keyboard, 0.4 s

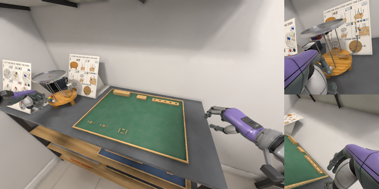R 286 320 258, -20 79 59, -25 -62 75, 26, tips 15 26 124, 24 67 125, 6 68 125, -10 40 66. L -515 340 376, 24 95 22, 33 13 -94, 12, tips 18 -28 106, 18 -66 108, 6 -43 74, -10 -41 66. Base. Head 26 36. Camera 433, 0 58 81, 100 0 0

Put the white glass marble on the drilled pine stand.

R> x1 L> d10 r3 s11 e1 x1
